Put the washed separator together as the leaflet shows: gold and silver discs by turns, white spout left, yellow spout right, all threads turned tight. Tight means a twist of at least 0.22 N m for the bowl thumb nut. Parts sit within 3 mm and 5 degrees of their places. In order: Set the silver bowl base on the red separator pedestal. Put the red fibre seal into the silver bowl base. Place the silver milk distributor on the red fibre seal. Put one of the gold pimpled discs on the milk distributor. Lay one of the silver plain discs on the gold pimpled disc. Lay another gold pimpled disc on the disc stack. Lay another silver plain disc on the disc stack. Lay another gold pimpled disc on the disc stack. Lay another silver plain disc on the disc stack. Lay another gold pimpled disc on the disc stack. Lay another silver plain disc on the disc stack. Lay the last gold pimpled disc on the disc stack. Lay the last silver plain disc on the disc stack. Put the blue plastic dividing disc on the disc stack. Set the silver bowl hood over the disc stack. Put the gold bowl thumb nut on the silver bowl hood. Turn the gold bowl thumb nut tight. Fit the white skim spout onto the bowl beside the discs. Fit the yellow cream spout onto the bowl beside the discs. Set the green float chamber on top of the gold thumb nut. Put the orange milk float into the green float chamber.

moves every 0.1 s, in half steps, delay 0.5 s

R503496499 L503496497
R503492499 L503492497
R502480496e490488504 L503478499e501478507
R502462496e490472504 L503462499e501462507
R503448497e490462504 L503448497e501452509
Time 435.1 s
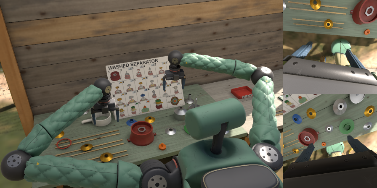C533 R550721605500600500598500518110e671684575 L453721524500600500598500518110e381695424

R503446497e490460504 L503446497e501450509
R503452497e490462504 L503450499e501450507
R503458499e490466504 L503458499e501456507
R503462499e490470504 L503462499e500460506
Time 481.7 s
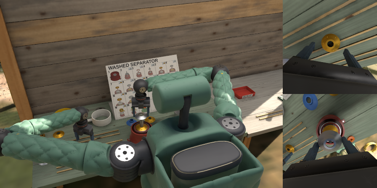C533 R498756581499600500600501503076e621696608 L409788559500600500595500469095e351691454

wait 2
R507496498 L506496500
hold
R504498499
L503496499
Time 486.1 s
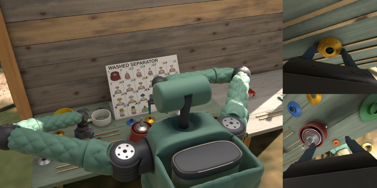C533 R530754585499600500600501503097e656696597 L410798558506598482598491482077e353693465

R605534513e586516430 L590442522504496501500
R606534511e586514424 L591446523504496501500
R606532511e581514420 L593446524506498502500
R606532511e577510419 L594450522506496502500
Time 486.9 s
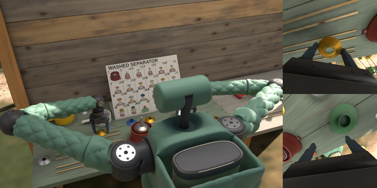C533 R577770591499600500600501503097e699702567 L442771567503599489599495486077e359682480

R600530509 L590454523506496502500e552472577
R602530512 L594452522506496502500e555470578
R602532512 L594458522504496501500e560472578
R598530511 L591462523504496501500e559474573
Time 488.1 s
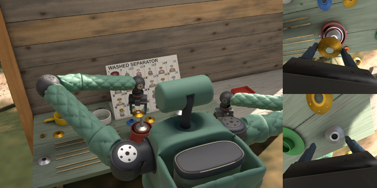C533 R637790598499600500600501503097e728703517 L497751582500600500600500494077e389663522

hold
hold
hold
hold
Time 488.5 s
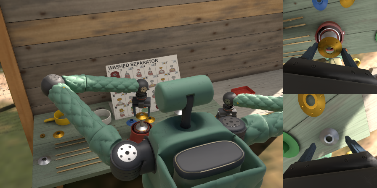C533 R638791599499600500600501503097e729703515 L499756582500600500600500494077e391666526

hold
hold
R497496497 L497496497
R494496498 L495498496
L495498496
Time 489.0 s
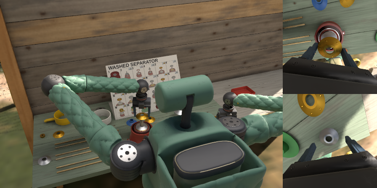C533 R639791598499600500600501503097e729703515 L499756582500600500600500494077e391666526

hold
R499496497
hold
L499500497
L497510497
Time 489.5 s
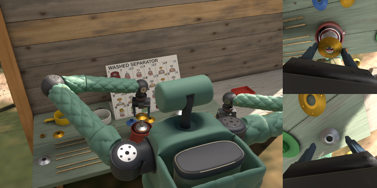C533 R638791599499600500600501503097e728703516 L498756582500600500600500494077e390666525

L498522495
R499496497 L499534497
L499540497e512524519
L499544497e511524518
L499542497e507526515
L499542497e507526515
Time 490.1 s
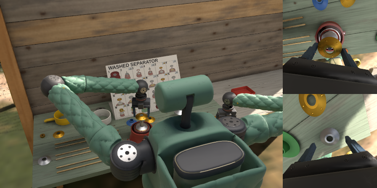C533 R638791598499600500600501503097e728703516 L498758582500600500600500494077e390668526

L499540497e507526515
L499532497e509526516
L499522497
hold
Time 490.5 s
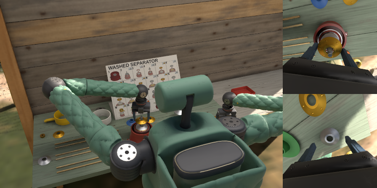C533 R638791599499600500600501503097e728703516 L498767582500600500600500494077e391672528

hold
hold
L499498497
hold
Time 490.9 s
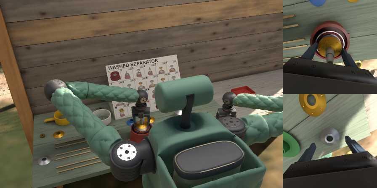C533 R638791599499600500600501503097e728702516 L498776582500600500600500494077e391676530

hold
R499514497 L499498497500500500517
R497530497
R497538497
R499534497
R499530497
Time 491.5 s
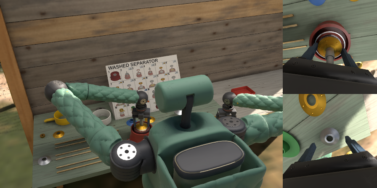C533 R638791598499600500600501503097e728703516 L498776582500600500600500494077e391677530

R497520497 L499492496
R499510497 L499468497
R499502497500500500469 L499440497
L501412498e500456487
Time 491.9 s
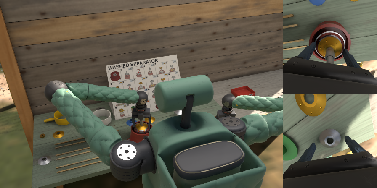C533 R638798598500600500600500503097e728703518 L498776582500600500600500494094e391677530

L496398499e501450484
L477400500e487454470
L451420500500500500503
L420456504
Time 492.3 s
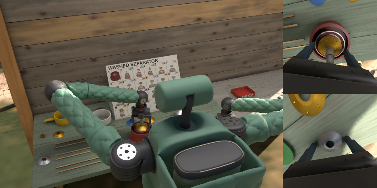C533 R637801598500600500600500503097e727703520 L498770581500600500600500494094e391674528

L399492505
L388514506e447524439
R499498497 L388522506e451524441
R497480497 L392526505e457528447
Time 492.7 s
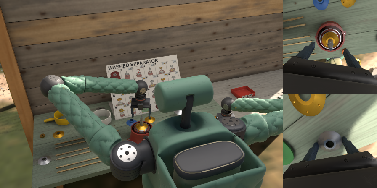C533 R637801598500600500600500503076e727703520 L495753582500600500600500494094e387664521

R489456496 L397530505e460530450
R462438493 L395532504e466528452
R434430490 L391532505
R417436488 L393530503
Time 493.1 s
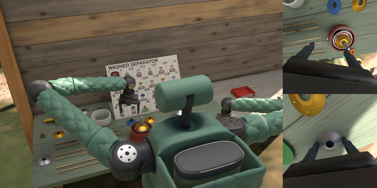C533 R637801598500600500600500503076e727704519 L471753584500600500600500494097e375668506

R405446486 L390534506
R401454487 L394532506e479524463
R401458487 L394530506e481522464
R400462484 L395530504e484520467
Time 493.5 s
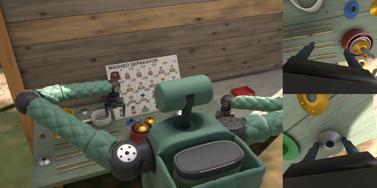C533 R632792598499600500600501503076e726703522 L452759585500600500600500494097e366673494

R400464484e446498596 L396532502
R399462486 L395528504
R397462486 L392530505
R400466484 L394532506
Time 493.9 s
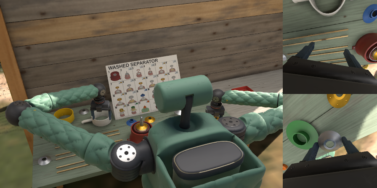C533 R612781595500600500600500503076e720704537 L428766587500600500600500494097e360679483

R398464484 L394532506e494522492
R397464486 L392530505e497516497
R399464486 L396528506e498518499
R399464486e405488586 L395532504e499526504
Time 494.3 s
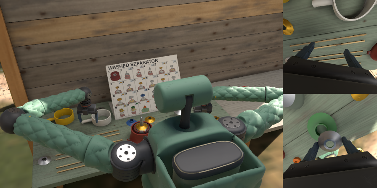C533 R588773592500600500600500503076e708703555 L403774588500600500600500494097e357684475

R400464484e400484580 L397530505e501524511
R401464485e401486574 L410524505e502516511
R400464484e393490571 L423520503
R401466485e391488564 L444514502
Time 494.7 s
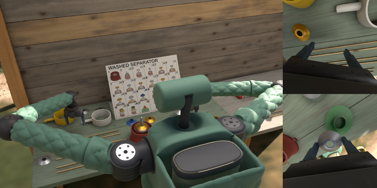C533 R569767590500600500600500503076e691702574 L383780590500600500600500494097e355688471

R403466486e391486558 L461506501501500503500
R401466485e389486553 L481502500
R399464486e386482547
R403472486
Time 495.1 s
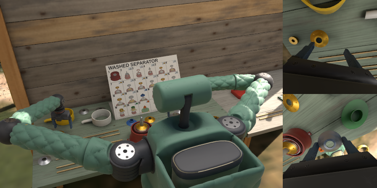C533 R547759587500600500600500503076e670698590 L362787591501600500600499494097e354691470

R405476486
R413486487
R424498488
R443514493
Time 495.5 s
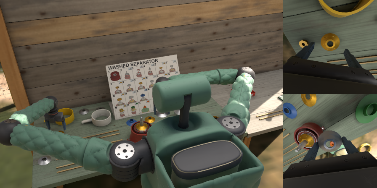C533 R525753584500600500600500503076e647693601 L354789592500600500600500494097e354692471

R464526494e456518510
R484530497e475520506
R497524497e484516503
R503514497
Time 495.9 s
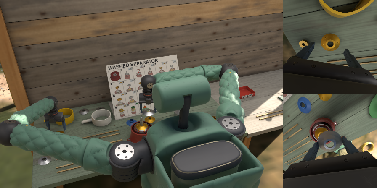C533 R505749582500600500600500503076e627692607 L355789592500600500600500494097e354692471

R503502499
hold
R503498499
hold
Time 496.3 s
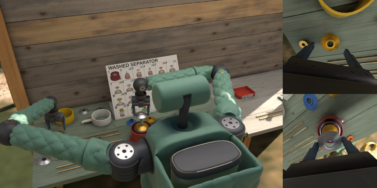C533 R498755581500600500600500503076e621695608 L355789592500600500600500494097e354692471

hold
hold
hold
hold
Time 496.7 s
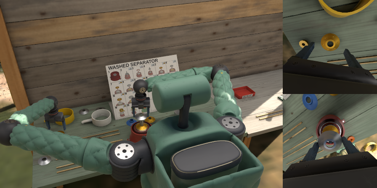C533 R498756581500600500600500503076e621695608 L355789592500600500600500494097e354692471

R504498499 L504494499
R506498500 L506494500
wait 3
R503510497
R503526497
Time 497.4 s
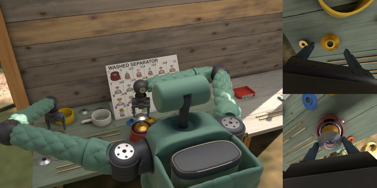C533 R498756581500600500600500503076e622695608 L355789592500600500600500494097e354692471

R503540499
R501548498
R503552499
R503550499
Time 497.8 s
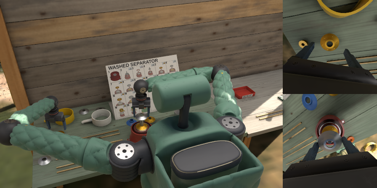C533 R498757581500600500600500503076e622696608 L355789592500600500600500494097e355692471

R503542499
R501532498
R503516499
hold
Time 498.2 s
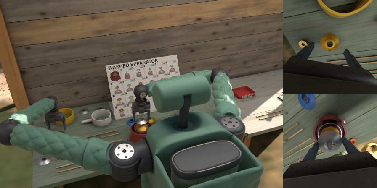C533 R498767581500600500600500503076e621702608 L355789592500600500600500494097e355692471

hold
hold
R503498499500500500518 L503516499
L503534497
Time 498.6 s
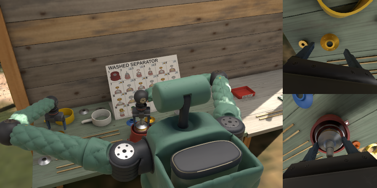C533 R498775581500600500600500503076e621706608 L355789592500600500600500494097e355692471

L501544496
L501540498
L503532499
R503492499 L504522499
R503468499 L503510499
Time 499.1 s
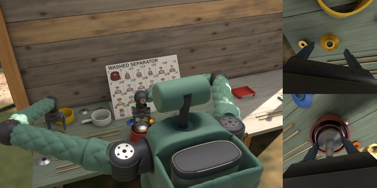C533 R498775581500600500600500503094e621706608 L355792592500600500600500494097e355694472

R505444504 L503502499500500500469
R525448532e527472497
R546466563e554482491
R562492585e568496486
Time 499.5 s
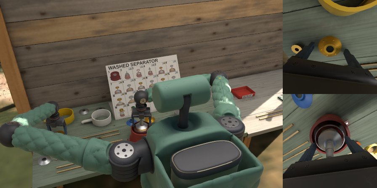C533 R498775581500600500600500503094e621706608 L355800592500600500600500494097e355697473

R564512590
R563524587
R564530590
R563532587502500501500
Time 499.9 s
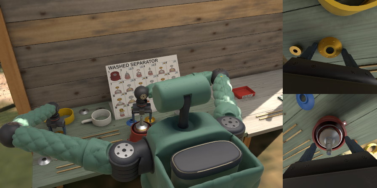C533 R501766586500600500600500503094e628700607 L355801592500600500600500494077e355697474

R561532587 L501498496
R563532587 L506478496e504492512
R562532585e527514488 L514454496
R555528574e522510491 L541434497
